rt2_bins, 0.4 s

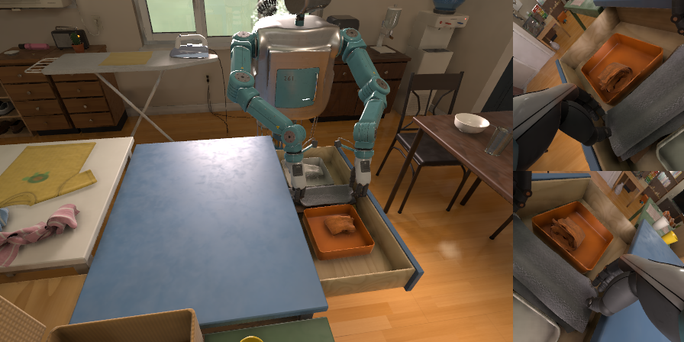R 643 -119 93, -24 0 -97, 97 -2 -24, 24, tips 15 28 125, 21 68 126, 4 66 125. L 652 105 88, -24 1 -97, -97 1 24, 25, tips 15 -27 124, 21 -67 125, 4 -67 125. Base. Camera 1345 -375 785, -77 12 -63, 15 99 1

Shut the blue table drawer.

0 129 128 129 128 128 128 195 128 129 128 128 127 128 128 127 128 129 128 129 128 128 128 197 128 126 128 128 129 128 128 129 129 128 128 128
